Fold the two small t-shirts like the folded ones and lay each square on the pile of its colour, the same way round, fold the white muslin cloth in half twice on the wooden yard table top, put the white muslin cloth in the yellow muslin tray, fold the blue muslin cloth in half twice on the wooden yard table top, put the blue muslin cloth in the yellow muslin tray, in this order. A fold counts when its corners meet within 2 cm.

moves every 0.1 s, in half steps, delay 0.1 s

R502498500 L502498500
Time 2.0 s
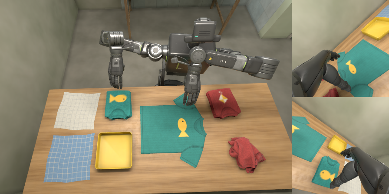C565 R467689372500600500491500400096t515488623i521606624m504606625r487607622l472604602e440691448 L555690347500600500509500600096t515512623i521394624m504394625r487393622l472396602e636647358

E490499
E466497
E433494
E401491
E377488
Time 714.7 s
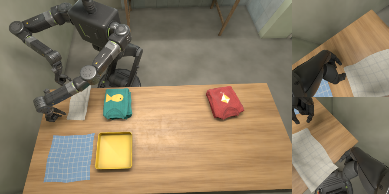C565 R358751399551586491419544460017t515525624i515569625m507544574r490541566l478539560e294686464 L359751338546588507587453513017t515475624i515431626m506457575r490460566l478461560e422690377

R501486502 L501486502
R501492502 L503492501
hold
hold
hold
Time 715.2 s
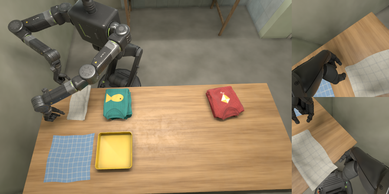C565 R358748400551586491419544460017t515525624i515569625m507544574r490541566l478539560e294685464 L358748337546588506587453513017t515475624i515431626m506457575r490460566l478461560e421688378

hold
hold
L505498502
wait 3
R503492501497498504500e501490497 L508490507501496506500
R502486499495496507500e500486496 L513484511501490511500
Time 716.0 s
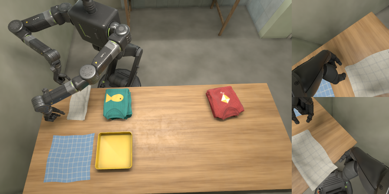C565 R358748400551586491419544460017t515525624i515569625m507544574r490541566l478539560e294685464 L359748337546588507587453513017t515475624i515431626m506457575r490460566l478461560e422688378

R504484498491494509500e501488497 L522480511502488512500e567496465
R504486500491494509500t501499500i500501500 L521480514503488514500t501501500i500499500e563494469
R502482499491494509500 L519478515501488515500
R500482500490492512500t500499500 L520480517502486517500t500501500
R499482498489492513500 L522478516502486517500
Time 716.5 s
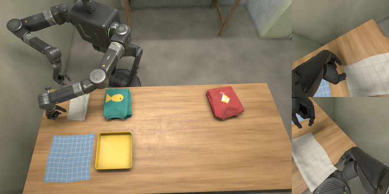C565 R358745399545588487419535453018t515524624i515570625m507544574r490541566l478539560e294682464 L362744341535593511590463521018t515476624i515430626m506457575r490460566l478461560e439688369

R502482499489492513500t500499500 L522478516501484520500t500501500i500499500
R502480499487492514500 L524476519500484522500
R502480499485490515500i500501500 L526476523500484522500
R502480499483490516500 L526478523499482523500
R502482499483488516500 L526478524498480526500
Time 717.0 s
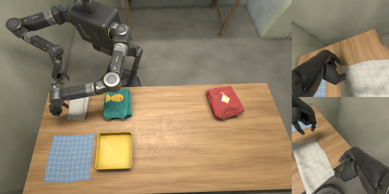C565 R357740398535592480420519444019t515523624i515570625m507544574r490541566l478539560e294680463 L367739345515598516592480534019t515477624i515429626m506457575r490460566l478461560e458689365

R501484497482488516500 L527480526498480526500
R501484497480488517500t500499500 L528484528496482527500t500501500
R502488499480486517500e500498500 L527486531495482530500
R502492499480486517500 L527490533495480530500
R501494497478486518500 L524494533493480531500e566520517
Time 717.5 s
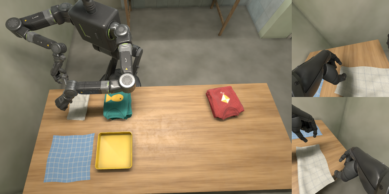C565 R357737397524592468426496433020t515523624i515571625m506544574r490541566l478539560e294680463 L373734352488599512586504550019t515477624i515429626m506457575r490460566l478461560e478692365

R501498497477486521500 L524498533491480530500
R501500497476486519500 L524502533490482528500
R501502497478486518500 L523504535488482529500
R501500497477488517500e500512500 L519500533488484529500
R501500497477488517500 L519502533487484527500
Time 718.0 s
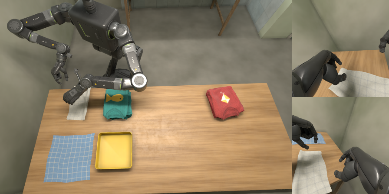C565 R356736395513587452438470428020t515522624i515571625m506544574r490541566l478539560e294683464 L378734360461592500572530563020t515478624i515429626m506457575r490460566l478461560e494701371

R503500496479488516500 L519504531485484524500
R501502497479488516500 L516504530484486522500
R499502498480490513500 L513504529486488521500
R499502498481490512500 L511506526485488519500
R501502497481490510500e500512504 L511506526487490518500
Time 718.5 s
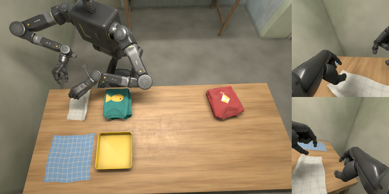C565 R356736393507578438451448430020t515522624i515571625m506544574r490541566l478539560e294687465 L382735367443580483554552566020t515478624i515429626m506457575r490460566l478461560e501715380

R502504499482492509500 L509506522486492516500
R501502497484494508500 L508506520487492514500e505534527
R501502497486494507500e499522512 L508508519489492513500e501530524
R501502497486494507500 L505506518489492510500
R499502498486494507500e498524517 L505506518489494510500
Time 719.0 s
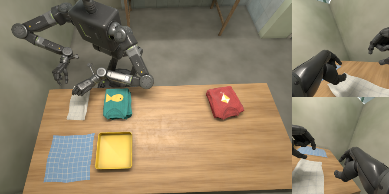C565 R356737392506568427461434436020t515522624i515571625m506544574r490541566l478539560e294691466 L384736372434569469540566563020t515478624i515429626m506457575r490460566l478461560e504725388

R501502497488494507500 L505508518489494510500
R501502497489494506500 L506508515490494507500
L502504508494496505500
L501500502
hold
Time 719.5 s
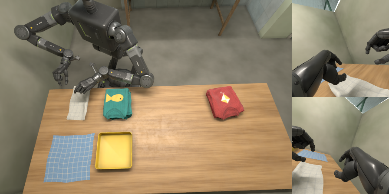C565 R356737391506561421468426441020t515522624i515571625m506544574r490541566l478539560e294695468 L385738376431561460531574559020t515478624i515429626m506457575r490460566l478461560e504731394

hold
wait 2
R498498501 L497500499
hold
R498500501498500501500 L498498501
hold
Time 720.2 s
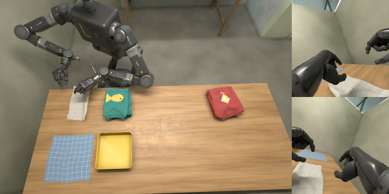C565 R356737391506561421468426441020t515522624i515571625m506544574r490541566l478539560e294695469 L385738375431560460531574559020t515478624i515429626m506457575r490460566l478461560e504731394

hold
hold
R500498500 B497494507
B491485520
B485474535
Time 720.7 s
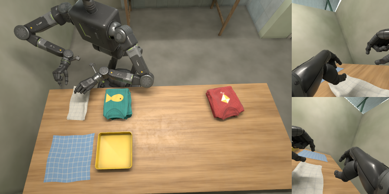C565 R357738391506561421470426440020t515522624i515571625m506544574r490541566l478539560e293695469 L386738376431560460530574560020t515478624i515429626m506457575r490460566l478461560e504731395

B480464548
B476455559
B474449567
B473446571
B471443574
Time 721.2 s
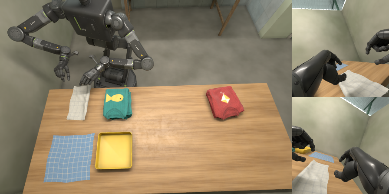C565 R360737401523560423482425436020t515522624i515571625m506544574r490541566l478539560e284695464 L392737392441560446517575564020t515478624i515429626m506457575r490460566l478461560e504732430

B471444573
B474449567
B476454562
B479461552
B484471539
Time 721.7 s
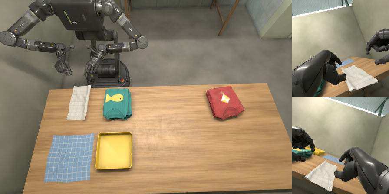C565 R362737412541560432499425434020t515522624i515571625m506544574r490541566l478539560e272695454 L395737412457560433501575567020t515478624i515429626m506457575r490460566l478461560e494731479

B490481526
B496492511
hold
hold
hold
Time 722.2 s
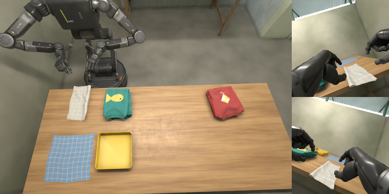C565 R363738415545560435503425433020t515522624i515571625m506544574r490541566l478539560e269696449 L396738416461560430496574567020t515478624i515429626m506457575r490460566l478461560e488731493

L496498502
hold
hold
hold
hold
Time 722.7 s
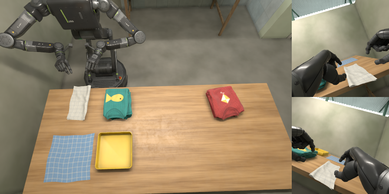C565 R362738415545560435503425433020t515522624i515571625m506544574r490541566l478539560e269695450 L395738416461560430496574567020t515478624i515429626m506457575r490460566l478461560e488731493

R502508500498500500500 L498506500498500500500
R502516502496500500500i500501500e500524506 L494516500496500500500i500499500
R502524502496500500500 L490524501496502500500
R502528500494500500500t500499500 L490530499494502500500t500501500i500498500
R504536498492500498500e508538506 L490536497492502500500
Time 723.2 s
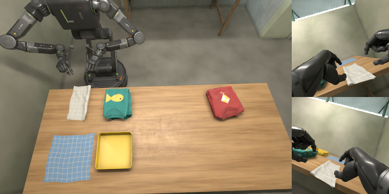C565 R363741415545559433503424435021t515522624i515572625m506544574r490541566l478539560e270699451 L394742416460559429497576565020t515478624i515429626m506457575r490460566l478461560e487733494

R504542496490500497500t500498500i500502500e507548512 L488542493490502501500t500502500i499498500
R504550492488500499500t500498500e513548511 L486548491488502501500
R505552488486500499500t500497500i499503500e522544505 L489552487486500499500t500503500i500498500
R505554486484500499500e526540501 L491554483484500499500
R503554484482498499500t500497500i500502500e530538500 L495554482482502499500t500502500i500498500
